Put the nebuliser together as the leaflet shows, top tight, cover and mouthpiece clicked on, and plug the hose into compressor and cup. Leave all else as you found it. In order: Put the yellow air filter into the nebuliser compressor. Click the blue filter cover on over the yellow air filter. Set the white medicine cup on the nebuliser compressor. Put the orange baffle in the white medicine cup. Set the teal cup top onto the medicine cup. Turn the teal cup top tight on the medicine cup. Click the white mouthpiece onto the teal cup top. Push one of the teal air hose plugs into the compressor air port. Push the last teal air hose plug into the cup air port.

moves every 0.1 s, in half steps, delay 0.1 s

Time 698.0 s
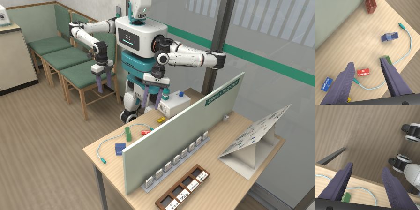C538 R430688523500600500557500582063e382619580 L501676469482595475403478488056e585621507

L584460503523442508496
L585464504524442504500
L585464505526444500500
L584466507529446497500
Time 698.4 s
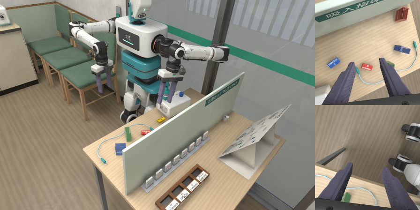C538 R430688523500600500557500582063e382619580 L519667469485598483420478444052e591619519

L583468509530446495497
L585468510532446492500e499448523
L586466513533448490500e491422527
L586466513531448487500e481410524
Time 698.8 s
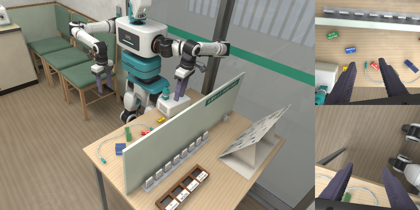C538 R430688523500600500557500582063e382619580 L538660471491600501450497413049e592613524

L586468513532450485497e471406518
L588468513533450484500e457406508
L588466513532452481500e449414493
L591466517533452479500e452438480
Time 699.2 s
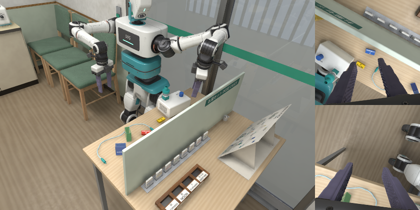C538 R430688523500600500557500582063e382619580 L557652474496597524487523404046e586593528

L592468518534452477497e452454469
L594472520532452475500e449462461
L594472525529452473500e445466455
L594476529526452470500e448478454
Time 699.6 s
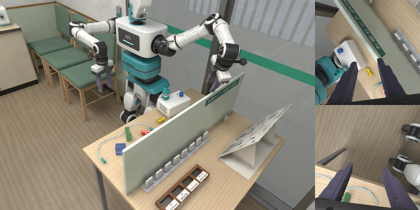C538 R430688523500600500557500582063e382619580 L577645478497588547527545415043e575581522

L594482534523452466497e461494453
L593494542519452467500e475502466
L590502549513452464500e489504480
L586510558507452462500e504502502
